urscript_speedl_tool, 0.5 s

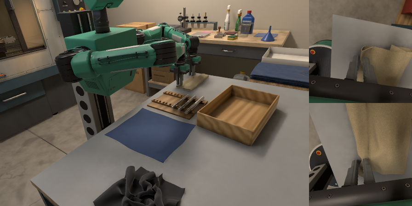R 126 494 1151, 0 100 -1, 82 -1 -57, 12. L 223 493 1298, 1 100 0, 82 -1 -57, 12. Base. Camera 514, -3 48 88, 100 6 0

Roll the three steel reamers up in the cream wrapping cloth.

speedl(in_tool([0.001, 0.000, -0.025, 0.00, 0.00, 0.00]), a=5) # right
rq_move(214) # right
speedl(in_tool([0.000, -0.003, -0.024, 0.00, 0.00, 0.00]), a=5) # left
rq_move(213) # left
set_base([0.000, 0.000, 0.000])
